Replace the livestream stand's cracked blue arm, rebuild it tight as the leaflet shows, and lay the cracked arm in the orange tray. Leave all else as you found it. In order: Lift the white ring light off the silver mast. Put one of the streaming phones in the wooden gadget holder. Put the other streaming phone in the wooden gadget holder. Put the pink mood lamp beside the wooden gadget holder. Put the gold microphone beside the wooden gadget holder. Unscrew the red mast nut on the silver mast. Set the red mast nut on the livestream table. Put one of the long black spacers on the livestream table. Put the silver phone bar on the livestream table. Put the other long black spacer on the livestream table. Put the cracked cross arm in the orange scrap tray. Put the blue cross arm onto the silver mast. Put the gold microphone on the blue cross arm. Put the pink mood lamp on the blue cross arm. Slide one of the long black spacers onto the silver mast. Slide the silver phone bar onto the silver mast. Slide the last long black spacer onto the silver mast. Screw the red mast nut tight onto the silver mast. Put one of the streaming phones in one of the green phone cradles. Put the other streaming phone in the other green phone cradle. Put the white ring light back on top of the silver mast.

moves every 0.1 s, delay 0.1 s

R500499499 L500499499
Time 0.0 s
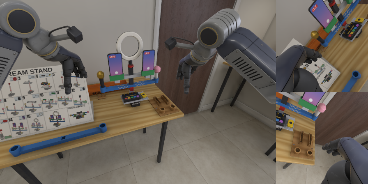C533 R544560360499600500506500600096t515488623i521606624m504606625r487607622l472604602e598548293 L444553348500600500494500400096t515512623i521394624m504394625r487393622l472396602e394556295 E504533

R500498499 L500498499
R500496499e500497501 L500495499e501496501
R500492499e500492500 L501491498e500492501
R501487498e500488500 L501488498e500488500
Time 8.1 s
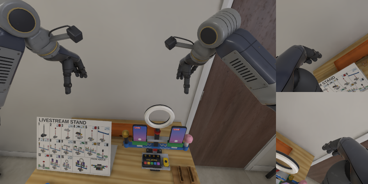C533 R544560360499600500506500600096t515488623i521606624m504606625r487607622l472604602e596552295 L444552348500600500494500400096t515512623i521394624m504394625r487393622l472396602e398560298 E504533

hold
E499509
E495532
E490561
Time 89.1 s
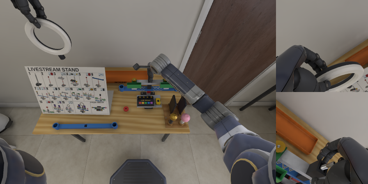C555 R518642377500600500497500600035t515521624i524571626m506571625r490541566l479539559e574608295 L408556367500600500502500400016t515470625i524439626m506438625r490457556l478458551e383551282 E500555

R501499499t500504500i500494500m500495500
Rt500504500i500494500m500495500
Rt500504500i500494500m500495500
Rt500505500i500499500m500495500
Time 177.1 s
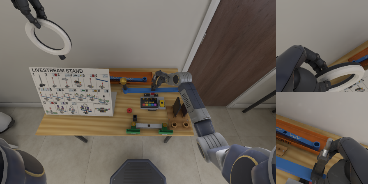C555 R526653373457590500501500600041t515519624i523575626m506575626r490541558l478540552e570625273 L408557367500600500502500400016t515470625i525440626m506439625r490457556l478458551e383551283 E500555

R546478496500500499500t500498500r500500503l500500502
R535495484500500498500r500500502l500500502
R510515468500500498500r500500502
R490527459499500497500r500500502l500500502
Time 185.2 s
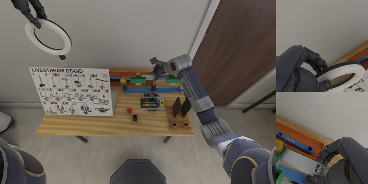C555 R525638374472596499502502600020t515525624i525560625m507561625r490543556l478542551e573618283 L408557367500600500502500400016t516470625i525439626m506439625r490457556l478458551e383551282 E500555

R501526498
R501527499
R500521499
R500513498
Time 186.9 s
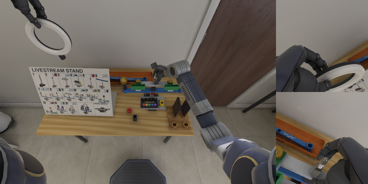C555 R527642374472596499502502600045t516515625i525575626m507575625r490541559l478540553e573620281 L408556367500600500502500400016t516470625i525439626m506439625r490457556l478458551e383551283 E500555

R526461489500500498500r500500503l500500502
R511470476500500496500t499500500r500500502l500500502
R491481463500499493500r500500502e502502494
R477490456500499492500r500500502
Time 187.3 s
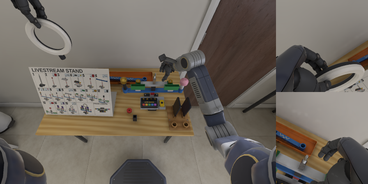C555 R533627366476597499502501600052t515513625i524580626m506581625r490540563l478540557e576618281 L408556367500600500502500400016t516470625i525439626m506439625r490457556l478458551e383551282 E500555

R470496455500499491500t500501500r500500502l501500502
R467501456500499491500r500500502
R467503457500499492500
R468510459500499493500
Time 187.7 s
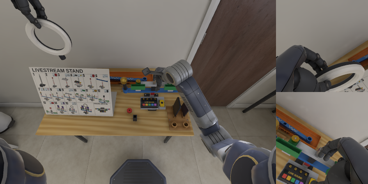C555 R521626348489599500501500600052t515513625i524580626m506581625r490540565l479540559e573621278 L408557367500600500502500400016t516470625i525439626m506439625r490457556l478458551e383551283 E500555

R469519463500499493500e488507494
R473530472499499494500
R478540481 Lt504471489i496518493
R482546489500499499500
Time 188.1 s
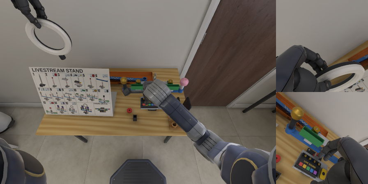C555 R509636334498600500500500600052t515513625i524580626m506581625r490540566l479540559e568625274 L408557367500600500502500400016t516470625i525439626m506439625r490457556l478458551e383551283 E500555

R486548495
R487549498e495506481
R488549498500500500500e496504486
R488549498e495503490
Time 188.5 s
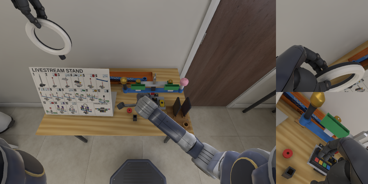C555 R502658332500600499499501600052t515513625i524580626m506581625r490540566l479540559e565629263 L408556367500600500502500400016t516470625i525439626m506439625r490457556l478458551e384551283 E500555

R487548497l500499500e495502495
R489544498e496501500
R491537498e497500504
R494526499
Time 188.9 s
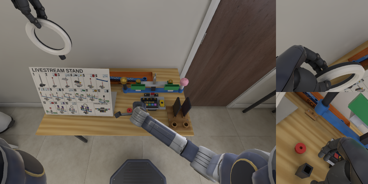C555 R496678332500600499499501600052t515513625i524580626m506581625r490540566l479539559e563630260 L408557367500600500502500400016t516470625i525439626m506439625r490457556l478458551e384551283 E500555

R497515499
R499506499
hold
hold
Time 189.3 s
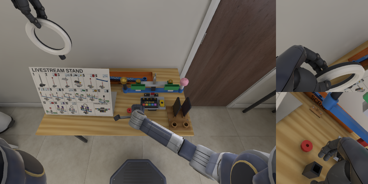C555 R494685331500600499499501600052t515513625i524580626m506581625r490540566l478539559e562630262 L408556367500600500502500400016t516470625i525439626m506439625r490457556l478458551e384551283 E500555

R501503500t500504500i500496500m500496500
R501508500501501500500t500505500i500495500m500495500
R501511500t500505500i500495500m500495500
R501512499500501500500t500505500i500495500m500495500
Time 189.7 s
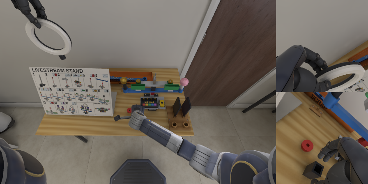C555 R495687332500600500500500600044t515517625i524576626m506577625r490540566l478539559e562630262 L408556367500600500502500400016t516470625i525439626m506439625r490457556l478458551e384551283 E500555

R501510500500501500500t500504500i500495500m500495500
R501507500501501500500t500504500i500495500m500495500
Rt500505500i500494500m500495500
R501501499t500505500i500494500m500495500
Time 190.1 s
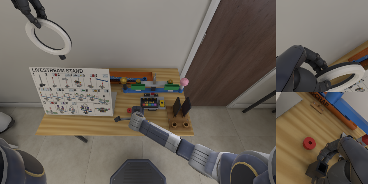C555 R495691332500600501502499600033t515522625i524570626m506570625r490540566l478539559e561630263 L408556367500600500502500400016t516470625i525439626m506439625r490457556l478458551e384551283 E500555

Rt500505500i500494500m500495500
Rt500505500i500494500m500495500
R501499499t500503500i500496500m500495500
Ri500498500m500499500
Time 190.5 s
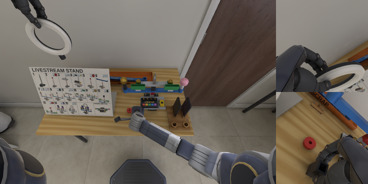C555 R495691332500600501502499600023t515526625i524564626m506565626r490540566l478539559e561630263 L408556367500600500502500400016t516470625i525439626m506439625r490457556l478458551e384551283 E500555

Rt501512497i499495498m500497498r500500499
Rt502521493i498490496m499493496r500500497l501501498
Rt502527490i498487495m499489495
Rt502525492r500500497l501501497
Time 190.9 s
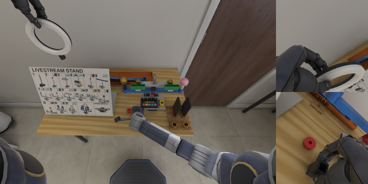C555 R495691332500600501502499600021t515528624i524564626m506564625r490540564l479539558e561630263 L408556367500600500502500400016t516470625i525439626m506439625r490457556l478458551e384551283 E500555

R501497499i498486496m500489496r500500497
R501488499t503524492l500500498
R502477499r500500497l500500498
R505464503
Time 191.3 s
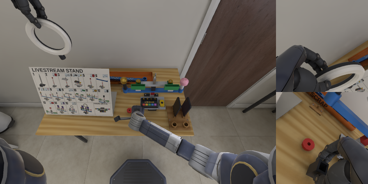C555 R495688332500600501502499600020t515528624i524563626m506564625r490540561l479540555e561630262 L408557367500600500502500400016t516470625i525439626m506439625r490457556l478458551e384551283 E500555

R508455508r500501497l500501498e506496512
R511450513
R514449516r500501498l500501498
R515449518
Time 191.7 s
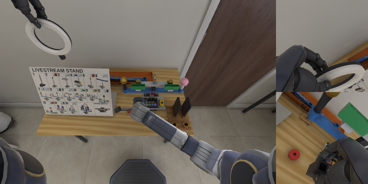C555 R498668337500600501502499600020t515528624i524563626m507564625r490541558l478541553e563629265 L408556367500600500502500400016t516470625i525439626m506439625r490457556l478458551e384551283 E500555

R515449518
R514449517r500501499l500501499e506484532
R514450517e506481534
R515450518 Lt505471488i496519492
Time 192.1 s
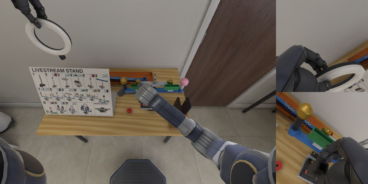C555 R504646345500600501501499600020t515528624i524563626m507564625r490542557l478542551e566624276 L408557367500600500502500400016t516470625i525439626m506439625r490457556l478458551e384551283 E500555

R517451520
R520455525
R523459529500499500500
R526465533
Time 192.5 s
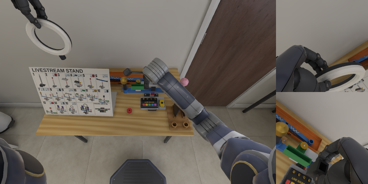C555 R512625355500600501501499600020t515528624i524563626m507564625r490542556l478542551e568616289 L408557367500600500502500400016t516470625i526440626m506439625r490457556l478458551e383551283 E500555

R528471535e511475522
R527482533500500500500
R523493527
R513504515
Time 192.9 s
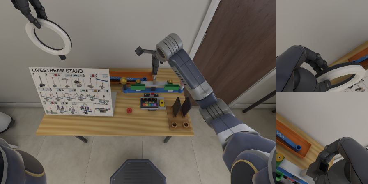C555 R522615370500600500500500600020t515528624i524563626m507564625r490542556l478542551e572606298 L408557367500600500502500400016t516470625i526440626m506439625r490457556l478458551e383551282 E500555

R505509504
R501508499
hold
hold
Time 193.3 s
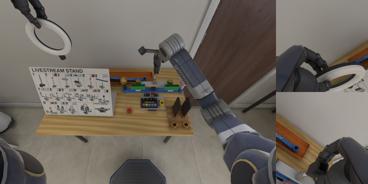C555 R524618373500600500500500600020t515528624i524563626m507564625r490542556l478542551e573606298 L408556367500600500502500400016t516470625i526440626m506439625r490457556l478458551e383551282 E500555

Lt506471488
hold
R502501498501501501500
R502503498502503502500
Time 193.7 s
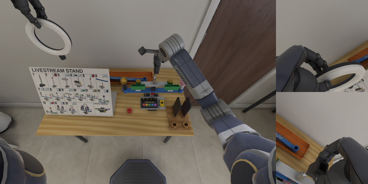C555 R524618373500600501500499600020t515528624i524563626m507564625r490542556l478542551e573606297 L408557367500600500502500400016t517470624i526440626m506439625r490457556l478458551e383551282 E500555

R502505499
R501505499501501501500
R501505499
R501506499
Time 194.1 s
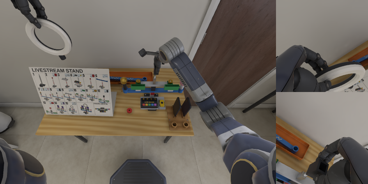C555 R525621373498600502503498600020t515528624i524563626m507564625r490542556l478542551e573608296 L408557367500600500502500400016t517470624i526440626m506439625r490457556l478458551e383551283 E500555

R501513499
R501520498
R501520498
R501517499
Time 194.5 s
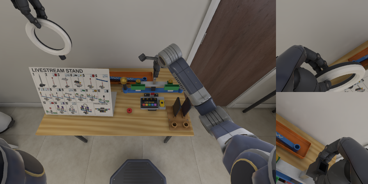C555 R525627373498600502503498600020t515528624i524563626m507564625r490542556l478542551e572611293 L408557367500600500502500400016t517470624i526440626m506439625r490457556l478458551e383551282 E500555

R501514499
R501514499
R501519499
R501525498e501506492 Lt505471489i494520492
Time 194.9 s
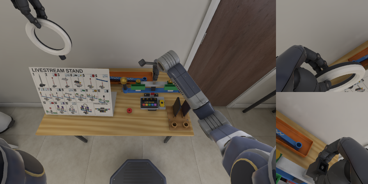C555 R525634373498600502503498600020t515528624i524563626m507564625r490542556l478542551e572614290 L408557367500600500502500400016t517470624i526440626m506439625r490457556l478458551e383551282 E500555

R501522498
R501514499
R501506499
R501501498
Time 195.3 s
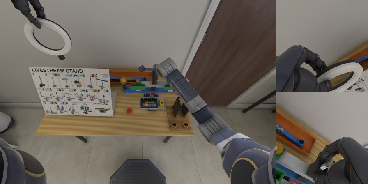C555 R525643373498600502503498600020t515528624i524563626m507564625r490542556l478542551e572616286 L408557367500600500502500400016t517470625i523439626m506440625r490457556l478458551e383551283 E500555

hold
hold
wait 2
Lt503471489i498520492m500508497
hold
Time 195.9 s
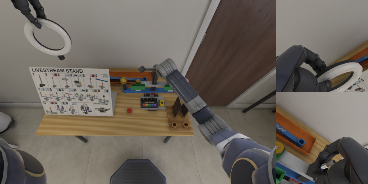C555 R525643373498600503503498600020t515528624i524563626m507564625r490542556l478542551e572616286 L408557367500600500502500400016t518470625i523439626m506440625r490457556l478458551e383551282 E500555

hold
R500499498t502512497i499493498m499494498
R500498498t500499500i500499500m500499500 Lt503471489m499510496
Rt500498500i500501500m500501500
